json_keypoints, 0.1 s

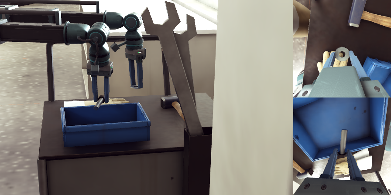R 749 246 794, -13 17 -98, -91 -42 5, 27. L 728 478 789, 7 0 -100, 92 -38 6, 43. Camera 1802 -967 1314, -55 78 -31, 82 58 0
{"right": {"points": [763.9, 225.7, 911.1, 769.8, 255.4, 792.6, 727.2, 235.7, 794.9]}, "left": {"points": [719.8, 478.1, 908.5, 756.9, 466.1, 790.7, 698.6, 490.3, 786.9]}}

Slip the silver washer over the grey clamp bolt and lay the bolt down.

{"right": {"points": [769.0, 214.2, 912.5, 763.2, 240.8, 795.2, 743.4, 239.0, 797.5]}, "left": {"points": [724.8, 470.8, 909.1, 759.4, 445.9, 793.8, 712.9, 470.8, 786.7]}}
